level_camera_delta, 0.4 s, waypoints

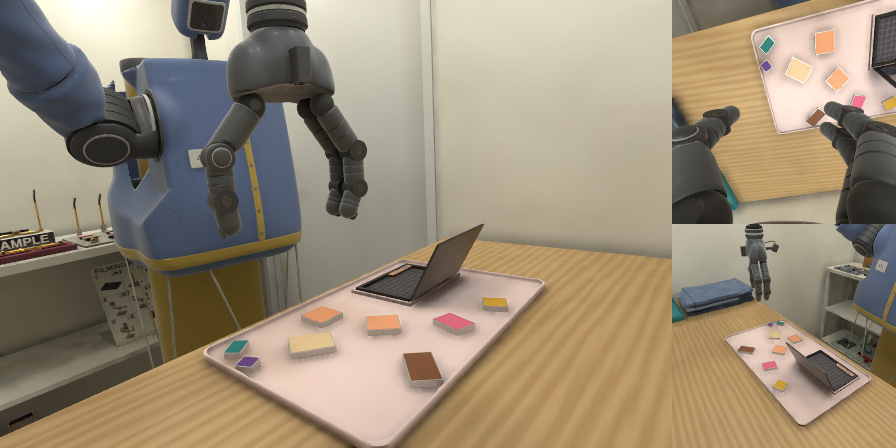R -51 56 427, -1 100 1, 84 1 54, 111, tips 0 -71 177, 15 62 178, -15 62 178. Camera 260, -1 18 98, 100 7 0

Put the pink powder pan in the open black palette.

R554541525500507499469t500514500i500481495m500481495
